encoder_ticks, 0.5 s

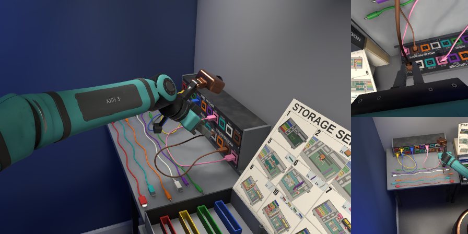R joints 18 -4 106 -35 44 52, 684 -288 159, 45 -55 -70, 78 63 0, 16. Camera -97 -401 641, 85 23 -48, 27 -96 2
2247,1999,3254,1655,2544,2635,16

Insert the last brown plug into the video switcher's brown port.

2295,2047,3233,1659,2506,2620,0
